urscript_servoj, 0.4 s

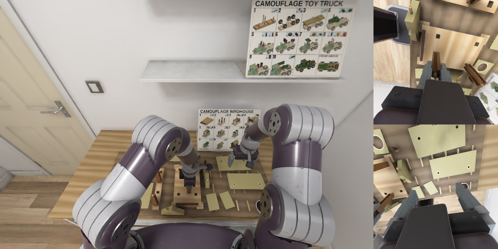R joints 11 21 19 106 0 34 -11, 420 -259 220, 0 0 -100, 0 -100 0, 94. L joints -35 24 29 105 -2 23 127, 345 -5 155, 0 2 -100, 100 1 0, 21. Torso joints 780. Base. Camera 25 0 861, 73 1 -69, 2 -100 0
servoj([0.1892, 0.3663, 0.3346, 1.8516, -0.0020, 0.5854, -0.1873]) # right
rq_move(0) # right
servoj([-0.6059, 0.4116, 0.5139, 1.8294, -0.0342, 0.3942, 2.2197]) # left
rq_move(197) # left
set_torso([0.780])
set_base([0.000, 0.000, 0.0000])

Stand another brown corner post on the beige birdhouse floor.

servoj([0.1891, 0.3665, 0.3345, 1.8515, -0.0006, 0.5856, -0.1884]) # right
servoj([-0.6920, 0.4827, 0.4955, 1.7457, -0.0040, 0.4187, 2.2777]) # left
rq_move(254) # left
set_base([0.000, 0.000, 0.0001])
